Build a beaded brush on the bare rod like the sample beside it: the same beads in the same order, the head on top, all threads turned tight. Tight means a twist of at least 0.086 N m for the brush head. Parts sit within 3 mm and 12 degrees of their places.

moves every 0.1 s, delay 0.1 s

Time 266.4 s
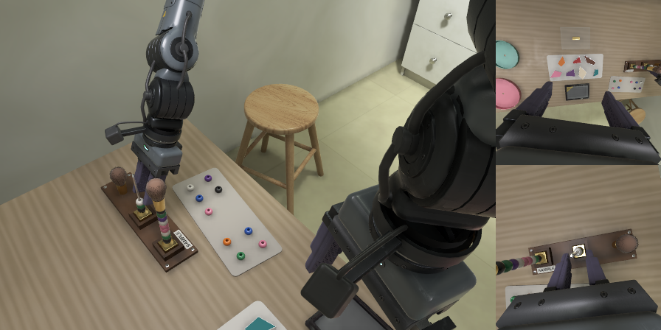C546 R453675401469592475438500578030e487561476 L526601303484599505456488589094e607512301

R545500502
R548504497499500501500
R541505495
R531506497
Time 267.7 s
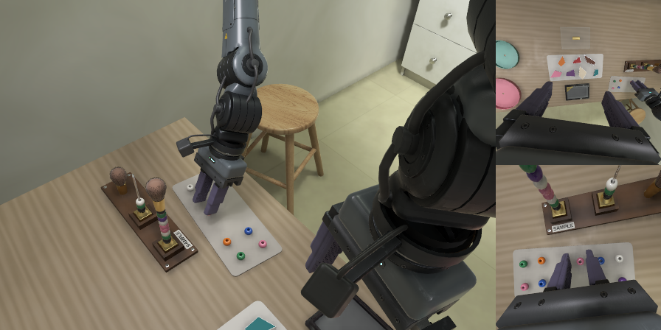C546 R480683401467591474437500578030e498567477 L526601303484599505456488589094e607512301

hold
R500500501
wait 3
R500508500
R500515500
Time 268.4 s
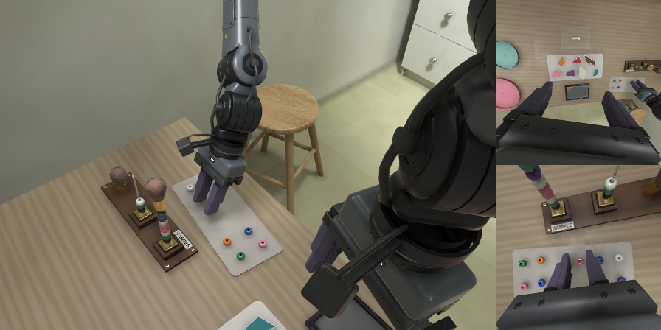C546 R480684401467591474437500578030e498567477 L526601303484599505456488589094e607512301

R501514500
R500509500
hold
R500502500
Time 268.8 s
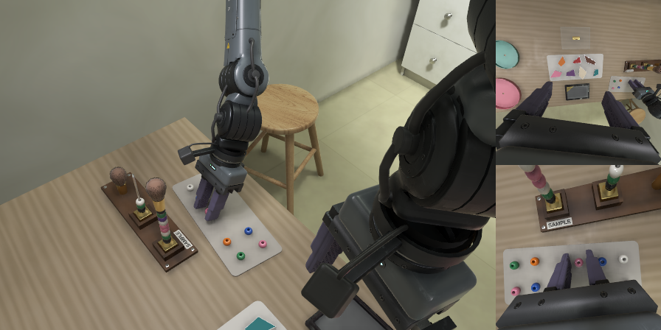C546 R480689401467591474437500578030e500570474 L526601303484599505456488589094e607512301

R500501500500500501483
R501500500
hold
hold
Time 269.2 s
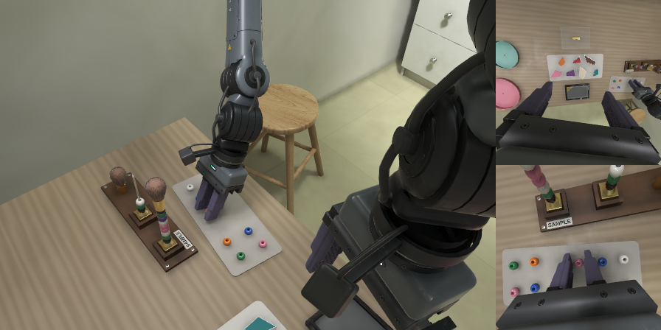C546 R481689401467591474437500578018e500570474 L526601303484599505456488589094e607512301

hold
hold
R499489500e499496508
R497478500
R490471500
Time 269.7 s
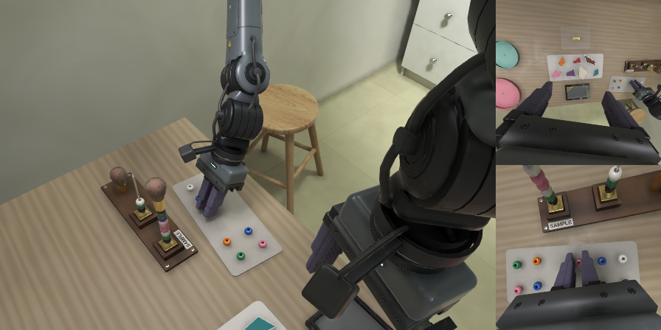C546 R481686401467591474438500578016e500570475 L526601303484599505456488589094e607512301

R483467498
R474464496
R468464496
R465465495
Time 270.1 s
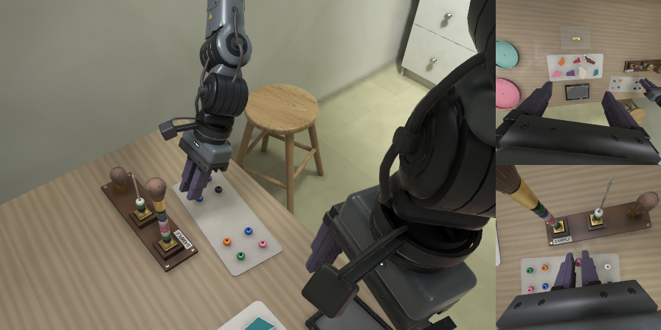C546 R474673400466590474438499578016e493562482 L526601303484599505456488589094e607512301

R466466495
R470468496
R473473497e487485504
R476482497e492491501
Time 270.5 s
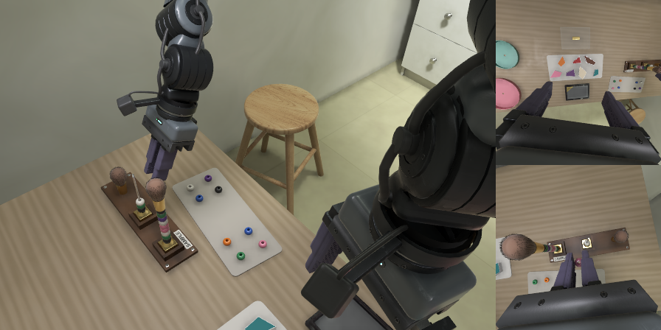C546 R459658399466590474437499578016e484553484 L526601303484599505456488589094e607512301

R479491498
R482499497
R485504498
R492503499
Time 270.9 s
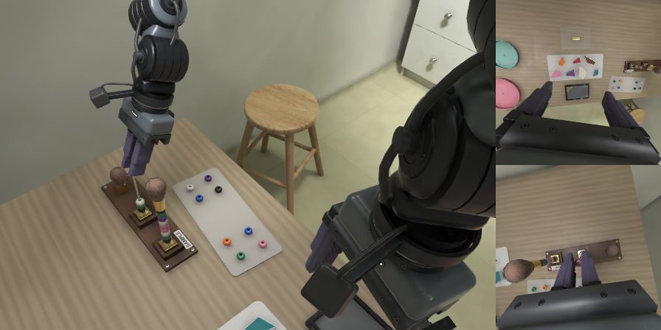C546 R449653397467591474437500578016e481551484 L526601303484599505456488589094e607512301

R498501500
hold
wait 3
R500502500
R500504499
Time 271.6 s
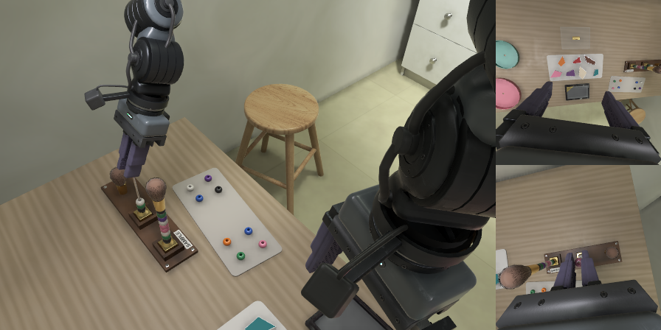C546 R447654397467591474437500578016e481551483 L526601303484599505456488589094e607512301

R500506499
R500508500
R500514500
R500522500
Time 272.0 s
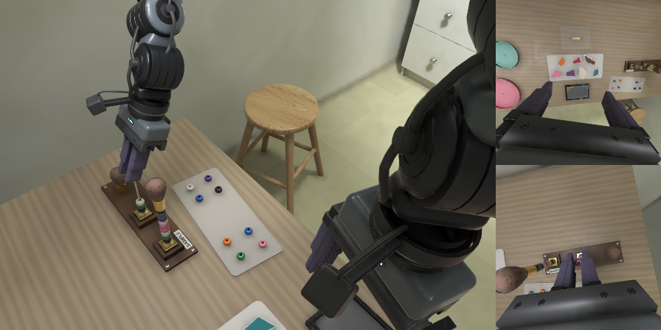C546 R448657397467591474437500578016e482553482 L526601303484599505456488589094e607512301

R501529500
R500532500
R500526500
R500518500500500500514
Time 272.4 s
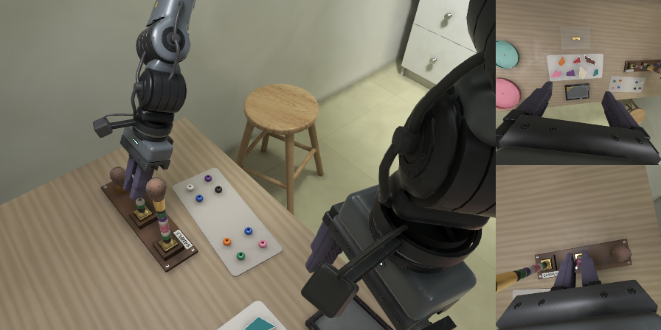C546 R447670397467591474438500578016e485559476 L526601303484599505456488589094e607512301

R500509501
hold
hold
R500500500
